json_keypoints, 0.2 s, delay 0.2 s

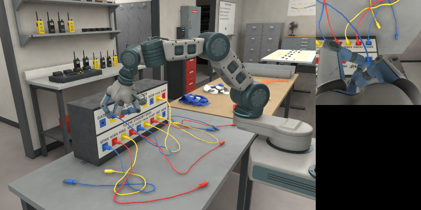R 643 310 231, 42 -1 -91, 66 69 30, 26, tips 0 -25 127, -23 0 99, 0 20 157, -20 0 157. Base. Camera -8 963 571, 54 -78 -31, -83 -56 -2
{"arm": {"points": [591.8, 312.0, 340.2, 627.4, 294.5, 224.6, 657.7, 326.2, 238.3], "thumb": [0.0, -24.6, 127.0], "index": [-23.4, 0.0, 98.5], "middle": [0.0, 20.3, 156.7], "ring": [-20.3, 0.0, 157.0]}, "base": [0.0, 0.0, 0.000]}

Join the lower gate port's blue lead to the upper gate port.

{"arm": {"points": [608.1, 312.1, 300.1, 648.3, 300.0, 186.6, 669.3, 321.0, 196.1], "index": [-23.4, 0.0, 98.4], "middle": [0.0, -0.9, 145.1], "ring": [0.6, 0.0, 145.4]}, "base": [-0.1, 0.0, 0.000]}
